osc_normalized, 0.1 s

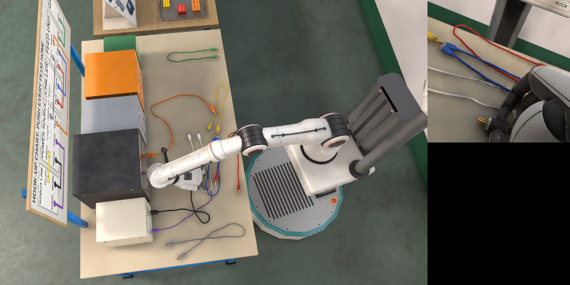R 636 -117 0, -3 -25 -97, -94 33 -6, 4, tips 24 47 154, 26 82 156, 9 61 95, -14 57 85, -30 57 77. Base. Camera 744 395 1683, -15 -35 -93, -94 33 3

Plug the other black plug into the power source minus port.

[0.000, 0.000, 0.028, 0.000, 0.000, 0.000, 1.00, 0.000, 0.000, 0.000, 0.000, 0.000, 0.000, 0.000, 0.004, -0.007, 0.000, 0.000, 0.000, -0.002, 0.003, -0.006, 0.000, 0.000, 0.000]
